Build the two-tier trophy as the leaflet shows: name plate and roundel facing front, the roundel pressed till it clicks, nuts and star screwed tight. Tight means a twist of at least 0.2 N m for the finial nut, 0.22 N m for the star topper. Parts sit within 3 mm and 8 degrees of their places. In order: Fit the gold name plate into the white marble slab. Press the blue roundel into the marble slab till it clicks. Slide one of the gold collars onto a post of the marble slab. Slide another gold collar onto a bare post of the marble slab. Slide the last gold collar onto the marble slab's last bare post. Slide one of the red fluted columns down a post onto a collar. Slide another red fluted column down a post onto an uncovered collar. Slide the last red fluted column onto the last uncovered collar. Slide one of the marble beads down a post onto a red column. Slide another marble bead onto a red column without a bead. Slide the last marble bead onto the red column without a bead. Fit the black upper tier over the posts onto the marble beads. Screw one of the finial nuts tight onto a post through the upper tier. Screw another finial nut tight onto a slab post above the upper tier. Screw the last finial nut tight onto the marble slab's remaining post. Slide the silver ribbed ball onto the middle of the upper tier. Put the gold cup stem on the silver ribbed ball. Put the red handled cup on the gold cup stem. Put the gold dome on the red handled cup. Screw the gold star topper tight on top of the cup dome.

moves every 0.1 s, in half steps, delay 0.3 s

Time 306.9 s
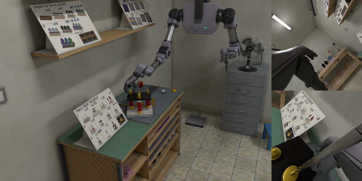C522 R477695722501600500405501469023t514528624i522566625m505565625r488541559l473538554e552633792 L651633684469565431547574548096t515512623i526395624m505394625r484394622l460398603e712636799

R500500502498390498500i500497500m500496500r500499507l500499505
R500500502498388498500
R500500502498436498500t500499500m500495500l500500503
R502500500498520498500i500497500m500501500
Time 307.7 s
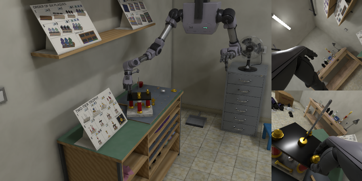C522 R477695722500600501490501401024t515526624i522566625m505563625r489540566l473538559e535628799 L650633684469565431547574548096t515512623i526395624m505394625r484394622l460398603e712636799

R498500500500610502500t503527490i499487496m500485494r500500498
R496500499502612502500t500508498i500496499m500495498r500499501l500500501
R496500501502602502500t500498500i500501500m500501500r500500502l500500502
R498500502502524502500t500498500i500502500m500502500r500500502
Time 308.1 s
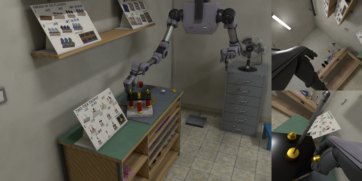C522 R478695722501600500419501441019t516530623i522563625m505564625r489540564l473538558e551634796 L651633684469565431547573548096t515512623i526395624m505394625r484394622l460398603e712636799

R500500502502440500500t500498500m500502500
R501500504502398500500
R502500500500390500500
R502500500498390500500
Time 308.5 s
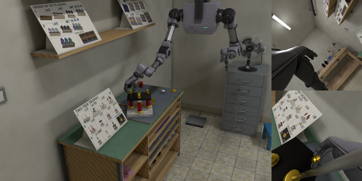C522 R477695722501600500403501478023t516527624i522565625m505565625r489540566l473538559e552633792 L651633683469565431547574548096t515512623i526395624m505394625r484394622l460398603e712636799

R502500500498394500500t500499501i500501501
R502500502498390498500t500502500i500501500m500496500
R502502500500390498500t500504500
R500500500498434498500t500505500m500496500
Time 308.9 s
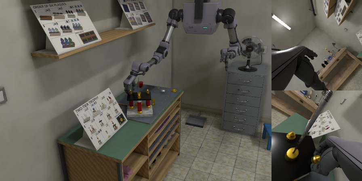C522 R477695722500600501445501417025t515527624i522566625m505566625r489540566l473538560e543633801 L651633684469565431547574548096t515512623i526395624m505394625r484394622l460398603e712636799

R502500500498520498500t500499500m500499500
R504500501498582498500t501514496i500494499m500494497r500500499l500500499
R504502499498604500500t502527490i499487497m500487494r500500497l500500497
R500502498500608500500t504534485i499483494m500482491
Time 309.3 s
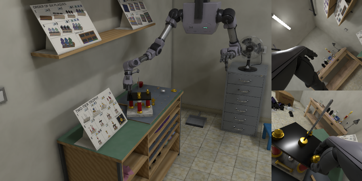C522 R477695722500600501496501400023t516528625i522567625m505564626r489540566l473538560e536628799 L650633684469565431547574548096t515512623i526395624m505394625r484394622l460398603e712636799

R501500496500606502500t504531487i499484495r500500497
R499500496502608502500t503524491i499488496m500486494l500500499
R498500498502614502500t501508498i500496499m500495499r500500501l500500501
R497498497502602502500t500499500i500501500m500501500
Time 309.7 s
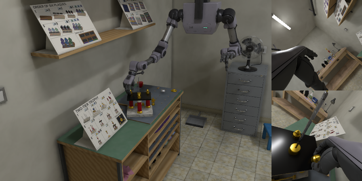C522 R477695723502600500438501421019t515531624i522565625m505564625r489540563l473538557e546634800 L651633684469565431547573548096t515512623i526395624m505394625r484394622l460398603e712636799

R498500498500524502500
R500500500500442500500t501500500i500502500m500502500
R501500504500396500500
R500500500500390502500
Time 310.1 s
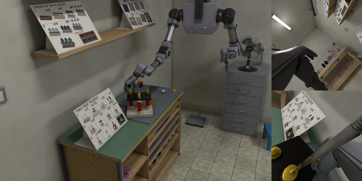C522 R477695722501600500401501489022t514528624i522565625m505564625r489540563l473538558e552631788 L651633684469565431547574548096t515512623i526395624m505394625r484394622l460398603e712636799

R500500498500394500500i500499500
R502500500500392500500t499500500i500501500r500500502l500500502
R500500502498392500500t499500500i500498500
R502500502498390498500i500497500
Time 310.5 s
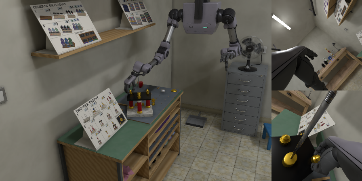C522 R477695722501600501424501435024t515528624i522567625m505565625r489540564l473538558e549634798 L651633684469565431547573548096t515512623i526395624m505394625r484394622l460398603e712636799

R502500500498436498500
R502500500498518498500t501506499i500499500m500497499
R504502501500582498500t502521494i499493498m500490496r500501498l500500498
R502500498500604500500t504532487i499486495m500485493r500500497
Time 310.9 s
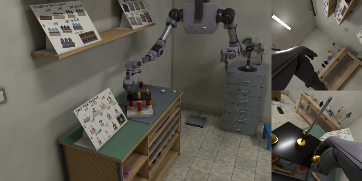C522 R477695722499600501490501401024t515527624i522566625m505566625r489540565l473538560e536628799 L651633684469565431547574548096t515512623i526395624m505394625r484394622l460398603e712636799

R498500498500610500500t504535484i499482493m500482491l500500497
R497500497500610502500t504533485i499483494m500482492r500500497
R497498497500608502500t503525490i499487496m500486494
R496498499502610502500t501509497i500496499m500495498r500501500l500500501
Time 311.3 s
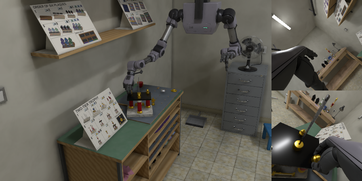C522 R478695723501600501455502411019t515531624i522565625m505565625r489540564l473538558e542632801 L651633684469565431547573548096t515512623i526395624m505394625r484394622l460398603e712636799

R496498499502600502500t501500500i500501500m500501500r500500502
R496498499502526502500t500499500i500501500
R498500500502440502500i500501500m500501500
R499500504500398500500
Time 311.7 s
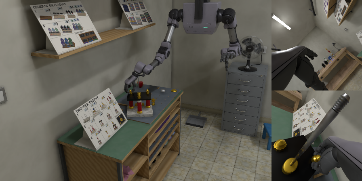C522 R478695722502600499405502468019t515531624i522565625m505565625r489540561l473538557e552633792 L651633684469565431547573548096t515512623i526395624m505394625r484394622l460398603e712636799

R500498502500392500500t499502499
R500498502500388500500
R500500500498390500500t499500500i500502501m500501501r500500503l500500502
R500500500498392500500t500498501m500497501
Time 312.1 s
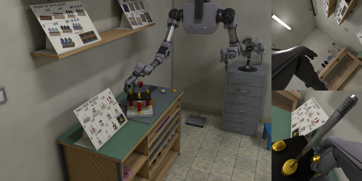C522 R477695722501600500412501452023t516528624i522566625m505566625r489540563l473538558e551634795 L651633684469565431547573548096t515512623i526395624m505394625r484394622l460398603e712636799

R502500502498390498500m500496501
R502500500498434498500t500501500i500500501m500500499
R502500500498518498500t501516496i499492498m500494497r500500499l500500499
R506502499498582500500t503530489i499484495m500487494r500500497l500500497
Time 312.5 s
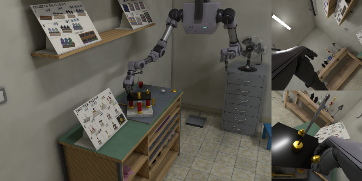C522 R477695722500600502470501404025t515527624i522567625m505566625r489540565l473538559e540631800 L651633684469565431547574548096t515512623i526395624m505394625r484394622l460398603e712636799

R504502499498606500500t504533487i499483494m500485494
R503500497498608502500t506533486i499482494m500483493r500500497
R501500496500608502500t506531487m500484493r500500497l500500498
R501500496500610502500t504524491i499488496m500489495r500500498
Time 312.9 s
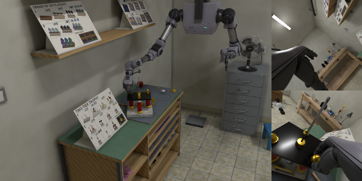C522 R477695723501600501473501404019t514531624i522566625m505564624r489540565l473538558e539630801 L651633684469565431547573548096t515512623i526395624m505394625r484394622l460398603e712636799

R499500496502614500500t501508498i500496499m500496499r500500501l500500499
R499500496502600502500t500500499i500501500m500501500l500500501
R499500496502526502500t500499500
R500500498500442502500i500502500m500501500
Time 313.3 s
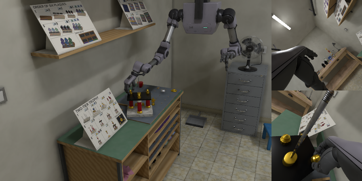C522 R477695723501600500414501450018t513531624i522565625m505563624r489540561l473538555e550634796 L651633684469565431547573548096t515512623i526395624m505394625r484394622l460398603e712636799

R500500502500396500500t501501500i500502500m500501500
R502500502500390500500
R502500500500392500500
R500500500498392500500t502500500i500501500r500500503l500500503
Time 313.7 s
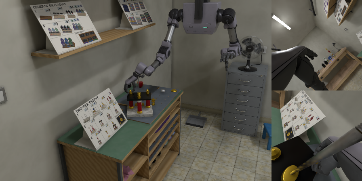C522 R477695722501600500408501460023t513528624i522567625m505565625r489540563l473538556e551634795 L651633684469565431547573548096t515512623i526395624m505394625r484394622l460398603e712636799

R500500500498392498500t502501500
R500500502500390498500t503516496i499493499m500493498r500500501l500500501
R502500500498410498500t503530489i499486496m500486494r500500497l500500498
R502498500498452498500t504537483i499482494m500483492
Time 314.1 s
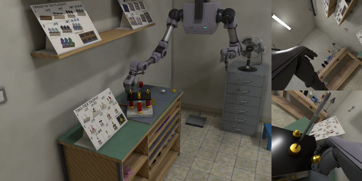C522 R477695722500600501453501412024t514528624i522568625m505566625r489540564l473538557e543633801 L651633684469565431547574548096t515512623i526395624m505394625r484394622l460398603e712636799

Rr500500497l500500498
Rt503532486i499486495m500484493r500500497l500500498
Rt502528488i499487496m500485494l500500498
Rt503529488r500500497l500500498
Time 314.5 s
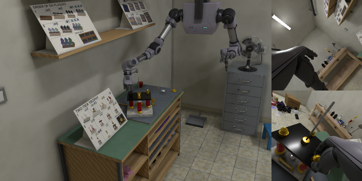C522 R477695723500600501510501400019t516531624i522565624m505564624r489540563l473538557e532624796 L651633684469565431547574548096t515512623i526395624m505394625r484394622l460398603e712636799

R500500498500522500500t502528489i499488496m500486494r500501497l500501498
R501500496500564500500t502526489l500501498
R501500496500598500500t502525491i499489497m500487495r500501498l500501498
R498498498498608502500t502524491i499490497r500501498l500501498
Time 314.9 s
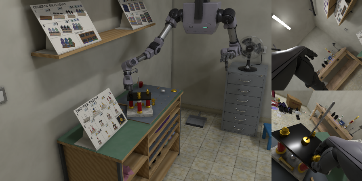C522 R477695723500600501510501401019t515531624i522565624m505565625r489540560l473538555e532623796 L651633684469565431547574548096t515512623i526395624m505394625r484394622l460398603e712636799

R498498498498608502500t503524491m500488495
R498500498500608502500t503524491r500501499l500501499
R497500497502608502500t502518494i499493498m500491496
R497498497502614502500t500506498i500498499m500497499
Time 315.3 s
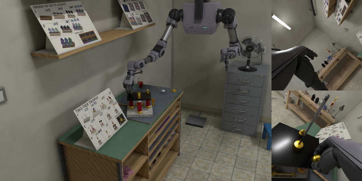C522 R478695722501600501455502411019t515531624i522565625m505565625r488542557l473539552e542632801 L651633684469565431547573549096t515512623i526395624m505394625r484394622l460398603e712636799

R496498499502602502500t499500500i500501500m500501500r500499501l500499501
R496498499502524502500t500499500
R498500502502440502500i500501500m500501500
R501500504500398502500i500502500m500501500
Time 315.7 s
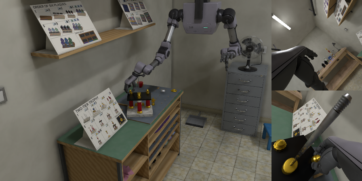C522 R478695722502600500405502468020t515530624i522565625m505565625r488543556l472540551e552633792 L651633684469565431547573548096t515512623i526395624m505394625r484394622l460398603e712636799

R499500504500392500500t500501499i500501500
R500500502500392500500m500501500
R500500502498394500500t499499500i500503501r500500502l500500502
R500500502498390500500t500498501m500497501r500498509l500499507
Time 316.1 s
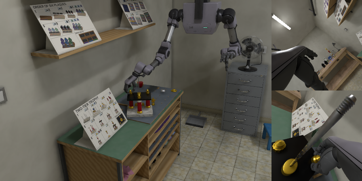C522 R478695722501600500413501451024t515528624i522567625m505566625r488542557l473539552e551634795 L651633684469565431547573548096t515512623i526395624m505394625r484394622l460398603e712636799

R500500502500388498500
R502500500498432498500m500495500
R504500501498516498500t501508498i500496499m500497498
R503504503500582498500t502524493i499488497m500491496r500501498l500500498
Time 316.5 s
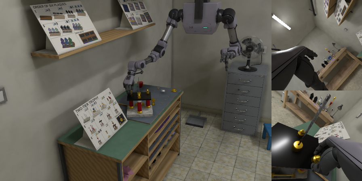C522 R477695722499600501479501402026t515526624i522569625m505566625r489540562l473538557e536628799 L651633684469565431547574548096t515512623i526395624m505394625r484394622l460398603e712636799

R504502501498608500500t503534486i499482495m500486493r500500497
R501500496498610502500t504535484i499483494m500481490r500500497
R499500496500608502500m500481491r500500497l500500498
R499500496500608500500t504526490i499487496m500485494
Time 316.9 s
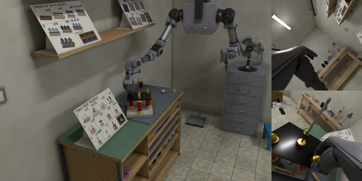C522 R477695723501600501464502407020t515530624i522566624m505564625r489540564l473538558e542632801 L651633684469565431547573549096t515512623i526395624m505394625r484394622l460398603e712636799

R497500497502612502500t502509497i500496499m500495498r500500501l500500499
R497498497502602502500t500500499i500501500m500501500l500500501
R498498498502526502500t500500499
R500500500500442502500t501501500i500502500m500501500
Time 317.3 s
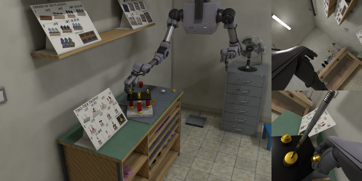C522 R478695722502600500409502458019t514531624i522565624m505564625r489540561l473538556e552633792 L651633684469565431547573548096t515512623i526395624m505394625r484394622l460398603e712636799

R500500502500396500500t501502500i500501500
R500498502500388500500
R500498500500392500500
R500500500498394500500t501499501i500503501m500501501r500500503l500500503
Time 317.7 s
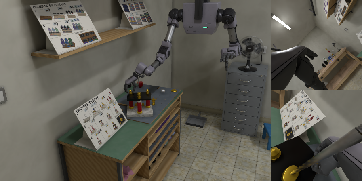C522 R477695722501600500405501470023t514528623i522566624m505566625r489540563l473538557e552633792 L651633684469565431547574548096t515512623i526395624m505394625r484394622l460398603e712636799

R500500500498392500500i500499501
R500500502500388498500i500498501
R500500502498434498500i500496500
R502500500498518498500t499500500i500495500
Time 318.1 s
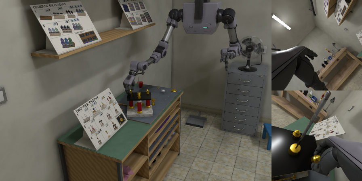C522 R478695722500600501453501412024t515528624i522567624m505566625r489540564l473538557e543633801 L651633684469565431547573548096t515512623i526395624m505394625r484394622l460398603e712636799

R506504501498584498500t500513497i500495499m500494498r500500499l500500499
R504502501498606500500t502525491i499489496m500488495r500500497l500500497
R498500500500610500500t504532487i499486494m500484493
R497500497502608502500t504529489m500485494r500500497
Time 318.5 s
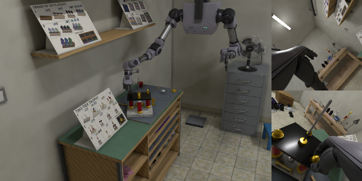C522 R477695722500600501490501400025t515526625i522565626m505567626r489540566l473538560e535628799 L650633684469565431547574548096t515512623i526395624m505394625r484394622l460398603e712636799

R497500497502610502500t503522493i499488497m500488496l500500499
R496500499502612502500t501508498i500497499m500497499r500500501l500500501
R496498499502598502500t500500499i500501500m500501500
R498498500502526502500t500500499m500502500
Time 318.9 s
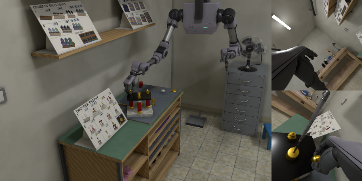C522 R478695722502600500425501434019t515531624i522564625m505565625r489540563l473538557e548634798 L651633684469565431547573548096t515512623i526395624m505394625r484394622l460398603e712636799

R500500502502444502500t500500499i500502500
R499500506500398500500t500501500m500501500
R499500504500390500500
R500500500500392500500t500501500
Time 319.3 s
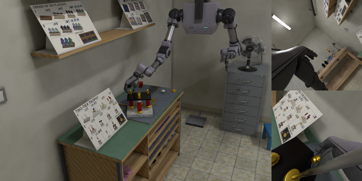C522 R477695721501600499401501484023t514528624i522565625m505566625r489540564l473538558e552632788 L651633683469565431547574548096t515512623i526395624m505394625r484394622l460398603e712636799

R502500500500390500500t501499500i500502500r500500502l500500502
R500500502498390498500i500498500m500497500
R500500502498388498500m500496500
R500500500498434498500t500499500m500496500
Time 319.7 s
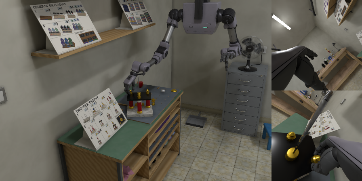C522 R478695722500600501445501417024t515528624i522567625m505567625r489540564l473538558e543633801 L651633684469565431547574548096t515512623i526395624m505394625r484394622l460398603e712636799

R502500500498518498500i500502500m500501500
R504502501500584498500t501515497i500495499m500495498r500500499l500500498
R504502501500606500500t502528491i499489497m500489495r500500497
R500500498500608502500t504536484i499482494m500482491l500500497
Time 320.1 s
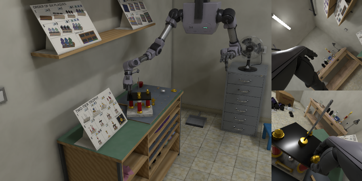C522 R477695722499600501499501400024t515526624i522566625m505564625r489540566l473538560e534626798 L650633684469565431547574548096t515512623i526395624m505394625r484394622l460398603e712636799

R498500498500608502500m500482491r500500497
R497500497500608502500t503526490i499487496m500485494
R497498497500612502500t501509498i500496499m500495499r500500501l500500501
R496498499502598502500t500499500i500501500m500501500
